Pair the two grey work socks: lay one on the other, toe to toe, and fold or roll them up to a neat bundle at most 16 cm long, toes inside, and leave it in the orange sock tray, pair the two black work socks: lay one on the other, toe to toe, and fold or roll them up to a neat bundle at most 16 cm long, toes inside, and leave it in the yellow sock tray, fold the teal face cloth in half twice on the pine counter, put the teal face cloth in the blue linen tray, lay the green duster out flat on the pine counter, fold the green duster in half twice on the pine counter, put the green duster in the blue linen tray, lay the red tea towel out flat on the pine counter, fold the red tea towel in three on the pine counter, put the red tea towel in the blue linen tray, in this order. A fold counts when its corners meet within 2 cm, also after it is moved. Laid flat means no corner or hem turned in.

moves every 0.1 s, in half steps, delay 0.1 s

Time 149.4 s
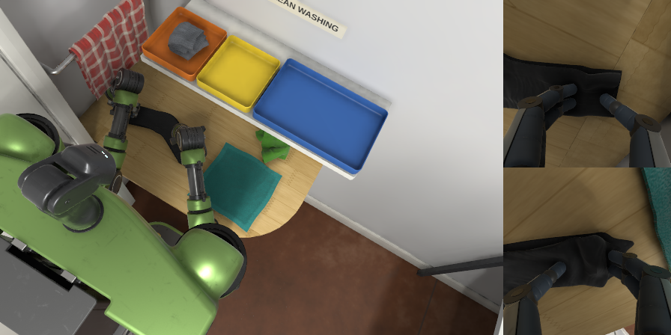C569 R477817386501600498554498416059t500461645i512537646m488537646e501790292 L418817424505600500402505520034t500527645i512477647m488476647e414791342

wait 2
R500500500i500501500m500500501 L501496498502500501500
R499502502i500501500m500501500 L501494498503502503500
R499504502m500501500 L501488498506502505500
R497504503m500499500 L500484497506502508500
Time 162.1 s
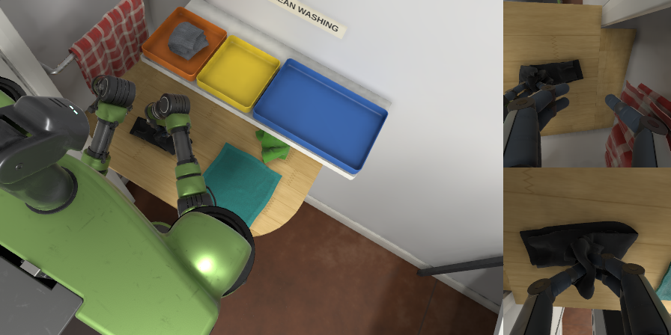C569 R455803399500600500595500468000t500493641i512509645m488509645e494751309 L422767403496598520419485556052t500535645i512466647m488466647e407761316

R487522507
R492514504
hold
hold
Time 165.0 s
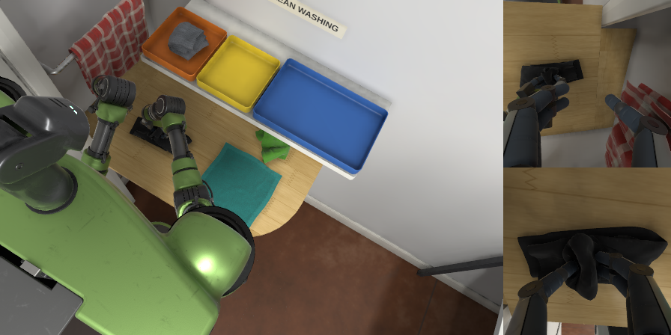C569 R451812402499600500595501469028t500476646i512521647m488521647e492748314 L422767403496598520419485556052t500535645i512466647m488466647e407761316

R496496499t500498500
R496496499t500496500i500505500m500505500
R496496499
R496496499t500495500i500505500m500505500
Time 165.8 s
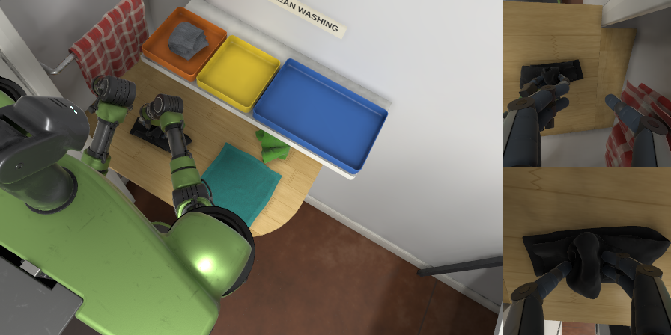C569 R449811402500600500595500469044t500468646i512530647m488530647e491748314 L422767403496598520419485556052t500535645i512466647m488466647e407761316

hold
hold
R501488498
R503476497
R507460495
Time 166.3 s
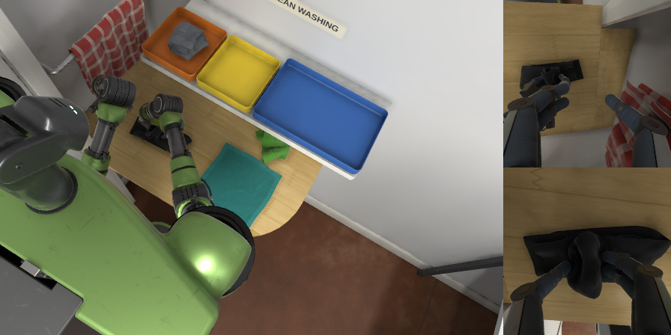C569 R449811402499600500595501469045t500468646i512530647m488530647e491748314 L422767403496598520419485556052t500535645i512466647m488466647e407761316

R510452490500502500500
R522446482500504500500
R537446471500506500500
R554448456500508500500
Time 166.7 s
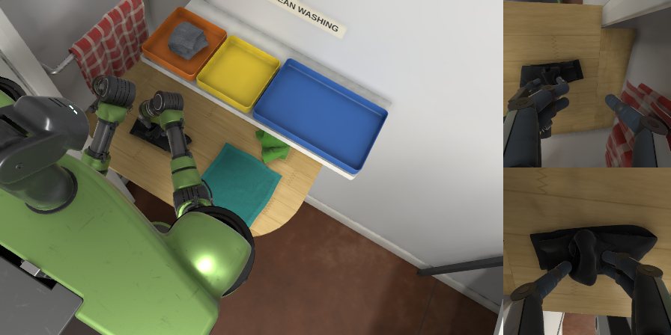C569 R450804402499600500595501468045t500468646i512530647m488530647e492749313 L422767403496598520419485556052t500535645i512466647m488466647e407761316

R564452446501508498500
R568460442500508500500
R569464440498510499500
R569470443498510499500
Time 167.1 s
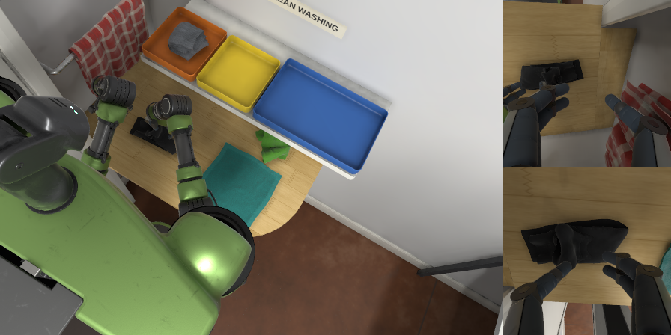C569 R460796394499600501593501464045t500468646i512530647m488530647e498754303 L422767403496598520419485556052t500535645i512466647m488466647e407761316

R567472443498512499500
R568476442500512500500
R568476442500514500500
R571478442500514500500
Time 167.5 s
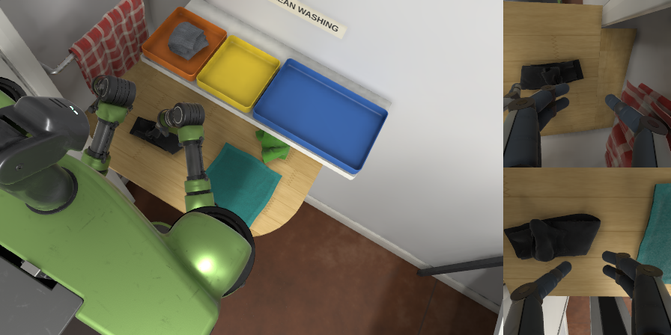C569 R471792385500600501591501458045t500468646i512530647m488530647e502758293 L422767403496598520419485556052t500535645i512466647m488466647e407761316

R571480442498514499500
R569482443498514499500
R569484443498514499500
R571486444500514500500
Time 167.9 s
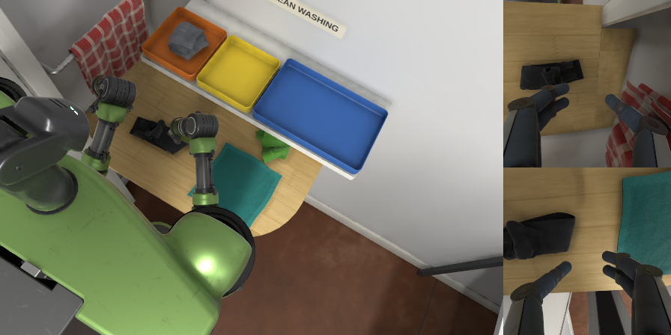C569 R481789378500600501588501452045t500468646i512530647m488530647e504760287 L422767403496598520419485556052t500535645i512466647m488466647e407761316

R572488443500512500500
R573488446500512500500
R573488446498512499500
R573490446498514499500
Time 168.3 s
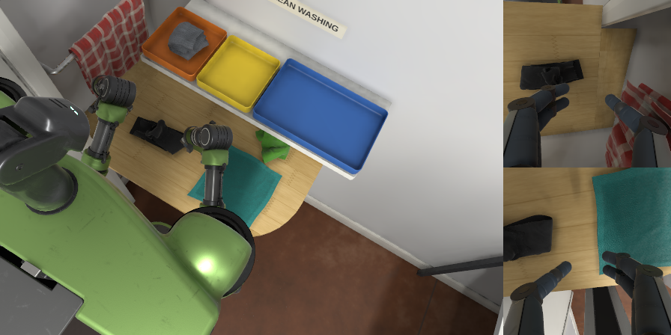C569 R493787368499600501584501445045t500468646i512530647m488530647e506761276 L422767403496598520419485556052t500535645i512466647m488466647e407761316

R571492447498514499500
R569492450500512500500
R562494455501510498500
R550494464501508498500
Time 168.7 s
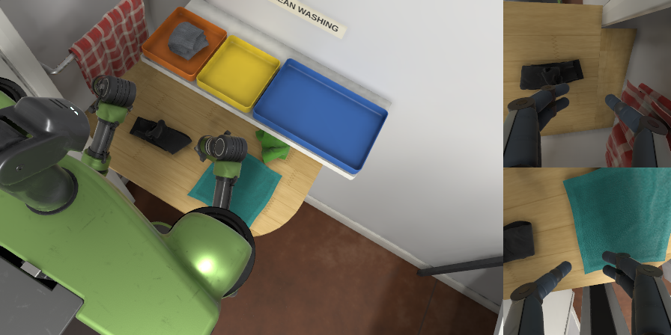C569 R504786361499600501580501439045t500468646i512530647m488530647e506762269 L422767403496598520419485556052t500535645i512466647m488466647e407761316

R537496473500506497500
R522498482498504499500
hold
hold
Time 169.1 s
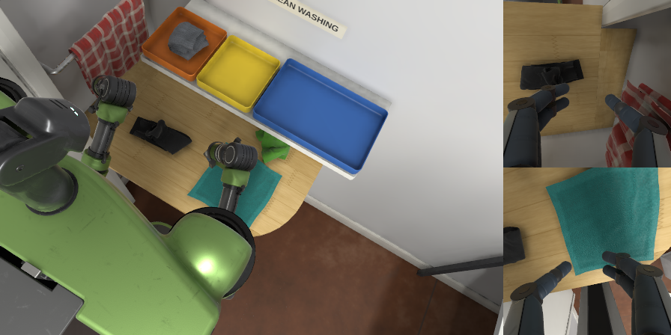C569 R510785356500600501578500437045t500468646i512530647m488530647e506762267 L422767403496598520419485556052t500535645i512466647m488466647e407761316

hold
hold
L503506500t500495500i500505500m500505500
L506516502498496499500
L511532506496494499500i500505500m500505500
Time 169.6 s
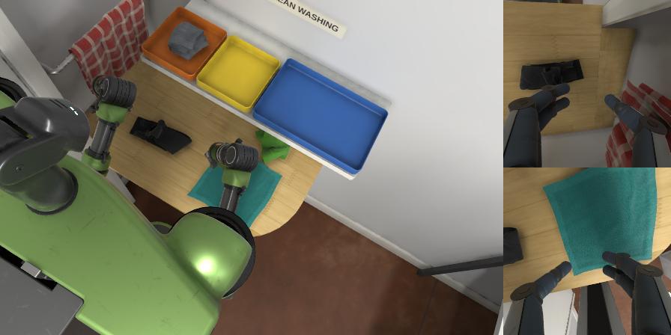C569 R511785356500600500577500437045t500468646i512530647m488530647e506762267 L423768404496598520419485556048t500533645i512468647m488468647e407761316

L515544510494490498500t500496500i500505500m500505500
L521558512493488497500i500503500m500503500
L523566513491486495500t500488497i500509498m500510498
L526572513491486495500t500498500i500502500m500502500
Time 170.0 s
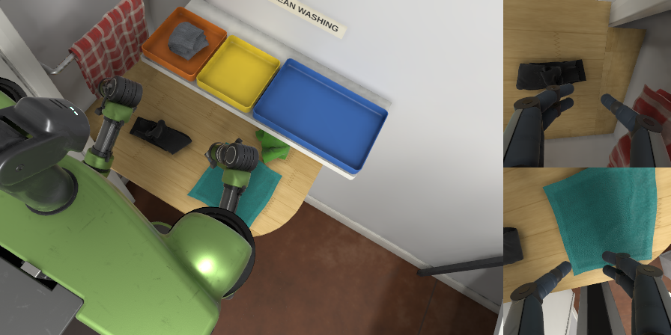C569 R511785356500600500577500437045t500468646i512530647m488530647e506762267 L425775405496599517416488552038t500528645i512473647m488473647e408762318

L523574513491486495500t500491498i500508498m500508498
L522576510491484495500t500504502i500497501m500497501
L518576510489484494500
L516576508489484494500m500495501
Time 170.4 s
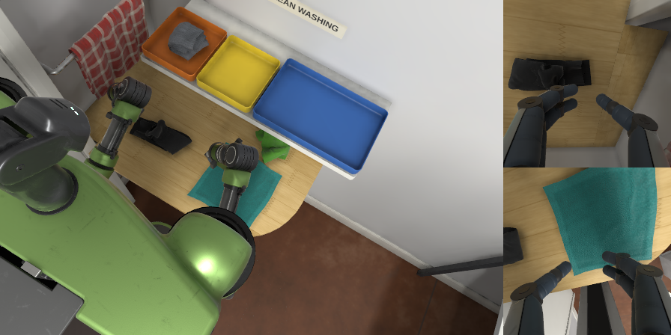C569 R511785356500600500577500437045t500468646i512530647m488530647e506762267 L429787407498599511411493546029t500523645i512477646m488478646e409762320

L515576507489486494500
L513578506489488491500
L512580504488488490500
L510580503486490489500
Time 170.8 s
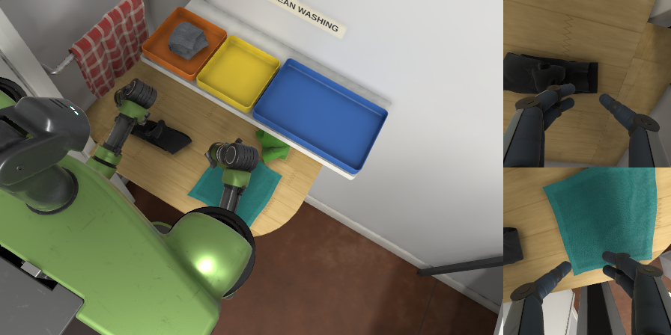C569 R511785356500600500577500437045t500468646i512530647m488530647e506762267 L432801409501600504408500539036t500527646i512474647m488474647e410762323

L509578502486490489500
L506572502490492490500
L503566500494494492500
L501554498
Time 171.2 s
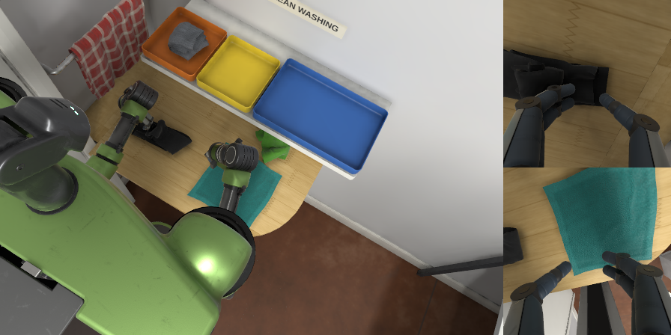C569 R511785356500600500577500437045t500468646i512530647m488530647e506762267 L433811409506600498406507534036t500527646i512474647m488474647e411762325

L500540497
L500524497
hold
hold
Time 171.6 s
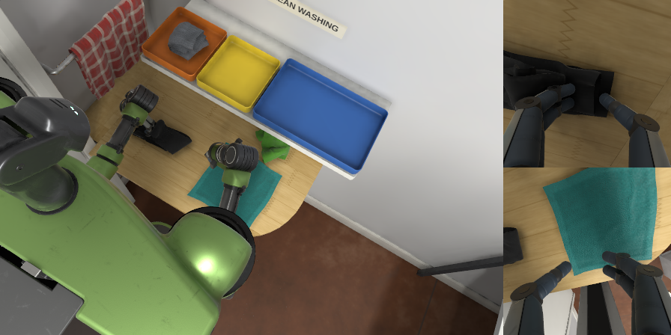C569 R511785356500600500577500437045t500468646i512530647m488530647e506762267 L433817409508600498406508533036t500527646i512474647m488474647e411761325

hold
L501504498498500499500
L503504497t500495499i500504499m500504499
L505506497t500497500i500503500m500503500
Lt500494499i500504499m500504499
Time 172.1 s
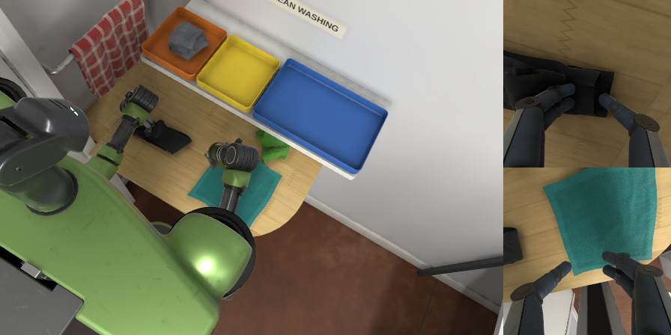C569 R511785356500600500577500437045t500468646i512530647m488530647e506762267 L433818409508600498406508533032t500525645i512476646m488475646e411761325

L505504497t500485495i500512497m500512497
L505504497t500475489i500520493m500520493
L505502497t500474487i500523492m500522492
L504498495t500482491i500518493m500518493
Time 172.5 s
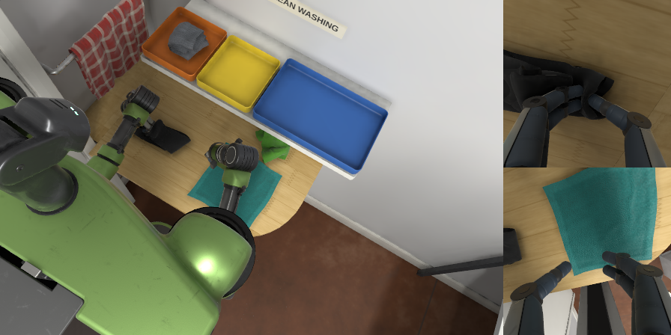C569 R511786356500600500577500437045t500468646i512530647m488530647e506762267 L434818409508600497406509533000t500504637i512491642m488491642e411762325

L504498495t500488495i500514495m500513495
L504498495
Lt500486494i500515494m500514495
L505500497t500485493i500516493m500515494
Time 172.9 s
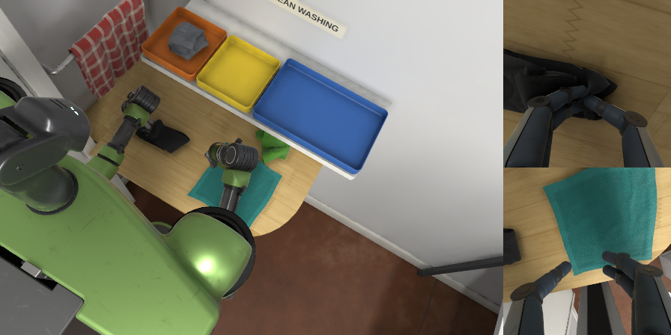C569 R511785356500600500577500437045t500468646i512530647m488530647e506762267 L435818408508600497406509533000t500504639i512491643m488492643e411762325

Lt500485492
L505500497t500484491i500517492m500516492
hold
hold
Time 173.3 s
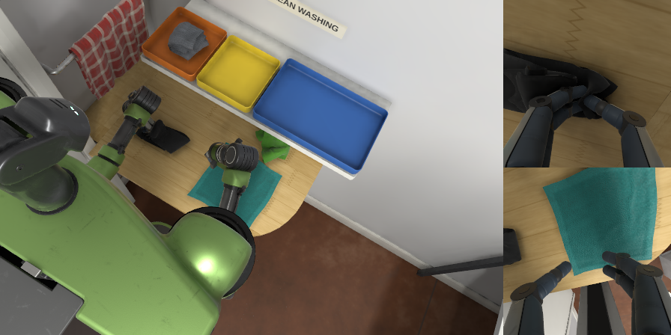C569 R511785356500600500577500437045t500468646i512530647m488530647e506762267 L435818408508600497406509533000t500504639i512491644m488492643e412762325

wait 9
L500494497
L500488497
L501480498
L501474498
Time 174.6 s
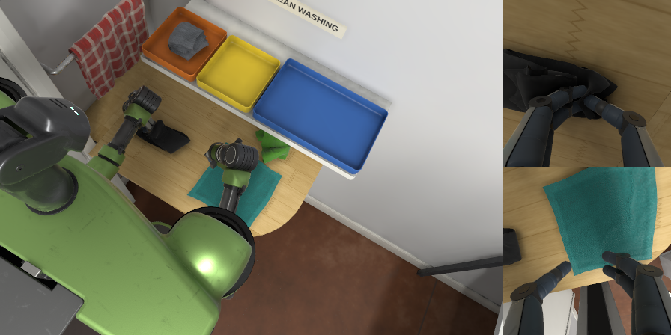C569 R511785356500600500577500437045t500468646i512530647m488530647e506762267 L436817408508600497406509533000t500504639i512491644m488492643e412762325

L504466498503502503500
L507460495507502503500i500517492
L511458493509504505500
L513458490509504505500
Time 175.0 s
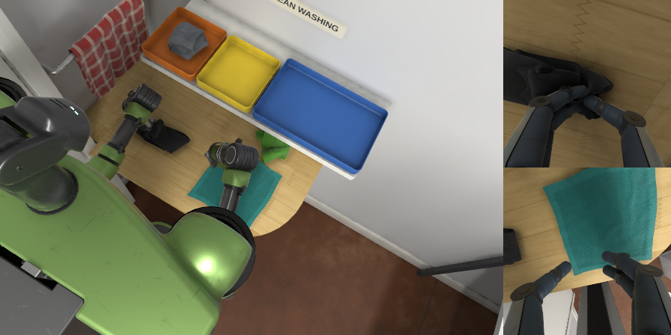C569 R511785356500600500577500437045t500468646i512530647m488530647e506762267 L436812408507600499406507534000t500504639i512491644m488492643e411762325

L513462490509504505500t500483491m500517492
L516466490507502503500
L513472493506502502500i500518491
L512478494504502501500
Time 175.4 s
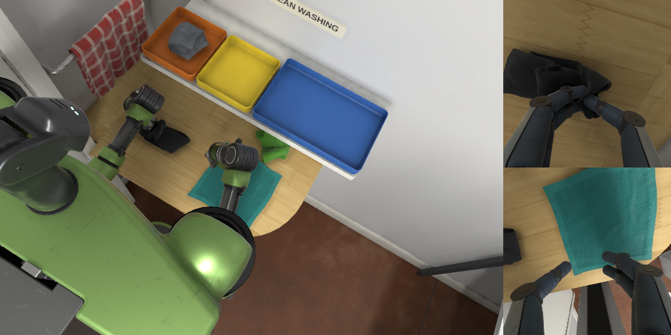C569 R511785356500600500577500437045t500468646i512530647m488530647e506762267 L438807407505600503407503536000t500504640i512491644m488492644e411762324

L507486495t500483490
hold
hold
hold
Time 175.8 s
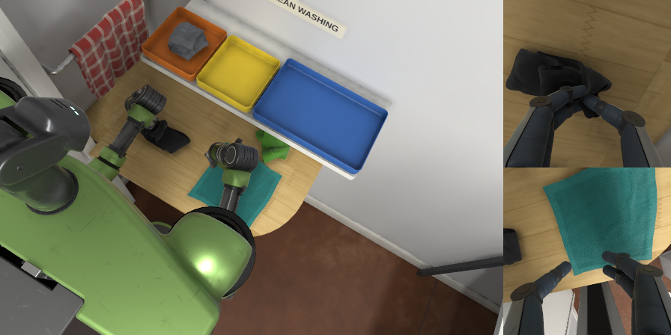C569 R511785356500600500577500437045t500468646i512530647m488530647e506762267 L440805406504600505407502537000t500504640i512491644m488492644e411762323

L504496498502500501500
L508492496
L515486494504500501500
L520480491504502501500
L526478487504502501500
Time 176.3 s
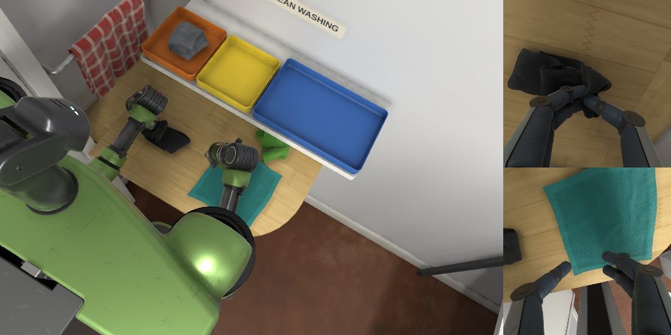C569 R511785356500600500577500437045t500468646i512530647m488530647e506762267 L441803406504600506407501537000t500504640i512491644m488492644e411762323

L530478486504502501500
L535482485506502499500
L535488485506502499500
L538492485506502499500
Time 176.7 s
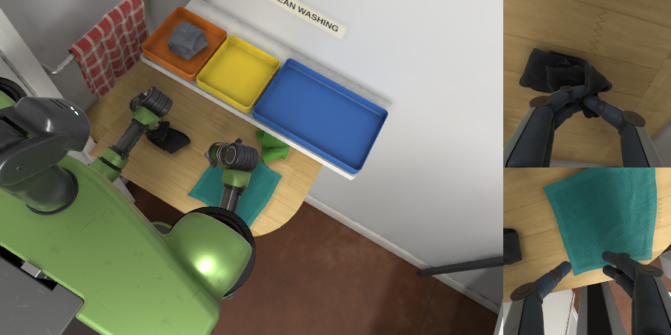C569 R511785356500600500577500437045t500468646i512530647m488530647e506762267 L445801405503600508407500538000t500504640i512491644m488492644e411762324

L539496483
L541496482504502498500
L541498482504502498500
L541498482
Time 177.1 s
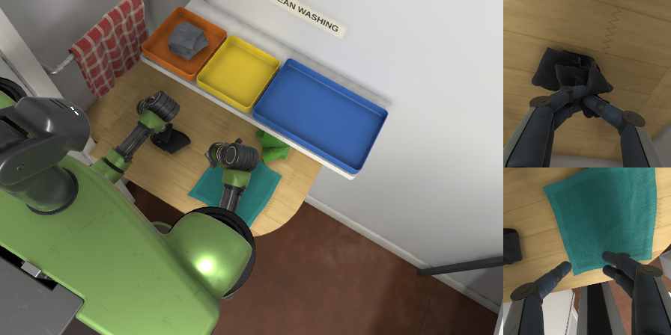C569 R511785356500600500577500437045t500468646i512530647m488530647e506762267 L451800402504599511408499539000t500504640i512491644m488492644e412762324

L539500483503502500500
L537504483
L535510485
L533514485
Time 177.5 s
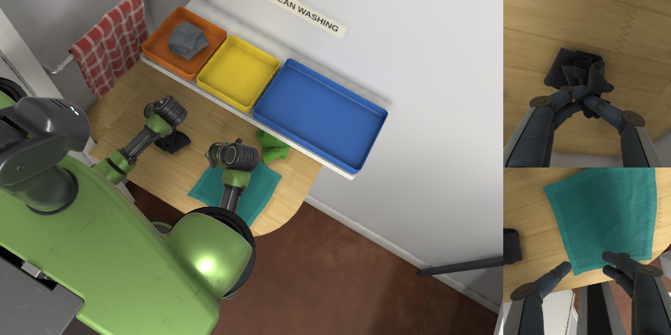C569 R511785356500600500577500437045t500468646i512530647m488530647e506762267 L458800400504599513408499540000t500504640i512491644m488492644e413761325

L529518487
L522518489
L516514493
hold
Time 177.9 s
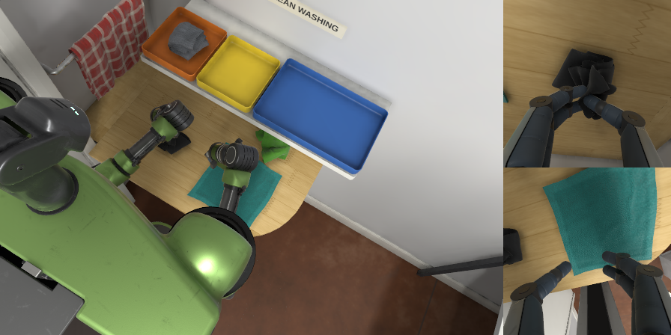C569 R511785356500600500577500437045t500468646i512530647m488530647e506762267 L462802398504599513408498540000t500504640i512491644m488492644e414761326

L505504497
hold
L500500497
hold
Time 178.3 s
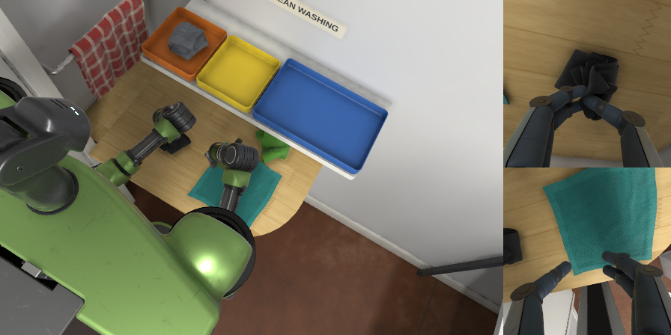C569 R511785356500600500577500437045t500468646i512530647m488530647e506762267 L464804398504599513408499540000t500504640i512491644m488492644e415761326

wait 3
L501500498
L503502497
L505504497500502500500
L507506495
L507506495
L507506495
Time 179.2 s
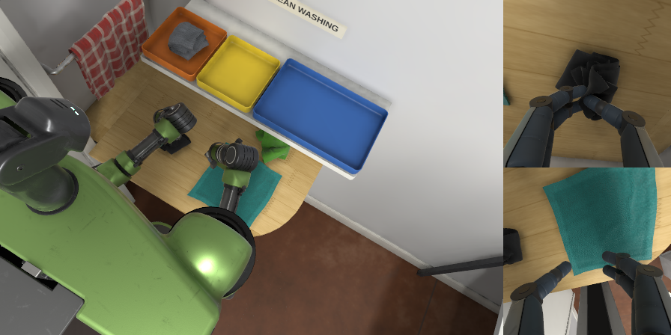C569 R511785356500600500577500437045t500468646i512530647m488530647e506762267 L465804397504599513408499540000t500504640i512491644m488492644e415761326

L505506497500502500500
L504504495
L504502495i500518491
L507502495t500489495i500513495m500512495
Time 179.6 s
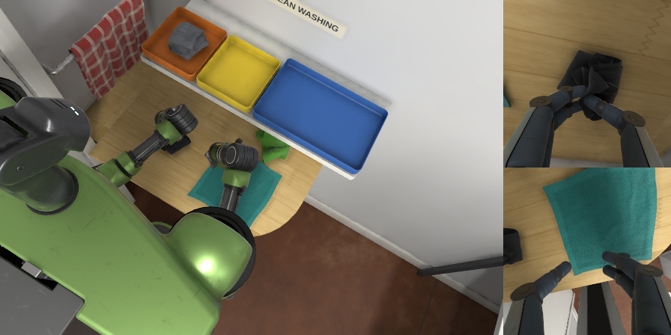C569 R511785356500600500577500437045t500468646i512530647m488530647e506762267 L466805397504599513409499541000t500504640i512491644m488492644e415761326

L511502493t500503502i500501500m500501500
L513502493t500513505i500493502m500492502
L515500491t500515505i500491502m500490502
L515500491t500517505i500489502m500489502
